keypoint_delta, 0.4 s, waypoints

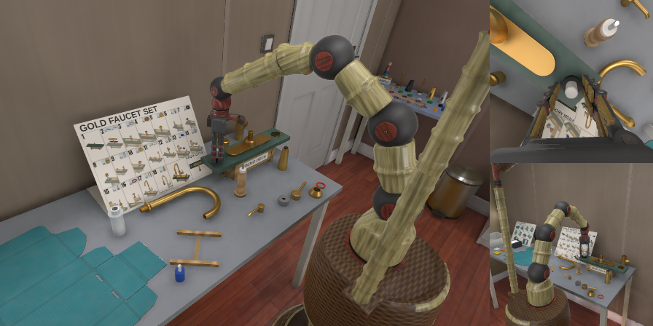R -42 686 1026, 0 100 0, -8 0 -100, 49. Base. Camera 818, 5 57 82, 100 -9 0

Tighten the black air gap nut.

R500500500456500471544500529 B500500500
